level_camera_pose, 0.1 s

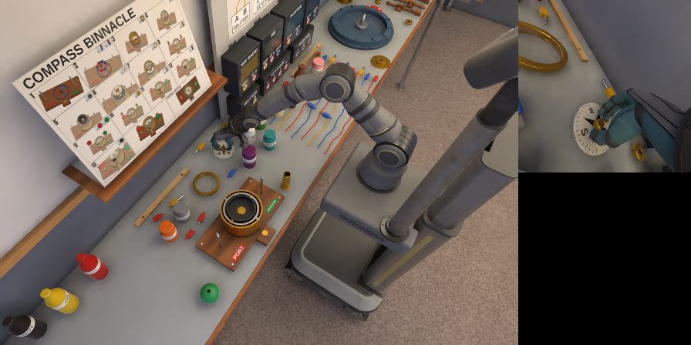R -120 1052 773, 0 100 0, -98 0 19, 27, tips 13 20 104, 20 59 105, 5 59 105. Base. Camera 1069, 1 85 53, 100 -1 0
R470763443500600500402500519027t500500500i500500500m500500500 B500500500

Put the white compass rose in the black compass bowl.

R470763443500600500402500519022t500503500i500497500m500496500
